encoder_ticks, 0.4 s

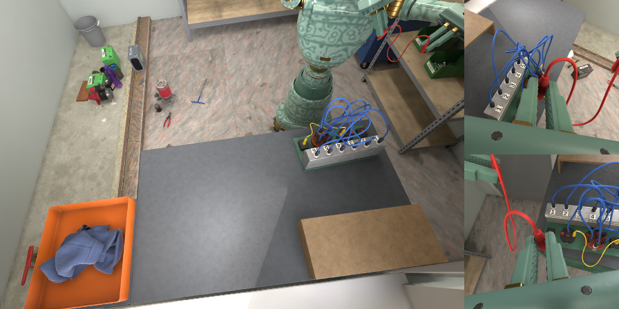R joints 131 6 -77 69 -107 90 -2, 524 93 479, 47 50 -72, 73 -69 -1, 11. L joints 117 50 -65 79 -95 91 -41, 573 229 477, 51 -65 -56, -79 -61 0, 11. Torso joints 317. Base. Camera 1351 -183 1028, -42 -17 -89, -25 97 -7
3540,2121,1177,2835,826,3076,2027,11,3383,2615,1306,2949,962,3087,1587,11,317,0,0,2048

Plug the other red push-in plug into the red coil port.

3540,2122,1177,2835,826,3076,2026,0,3383,2613,1306,2948,962,3087,1587,0,317,-15,24,2039
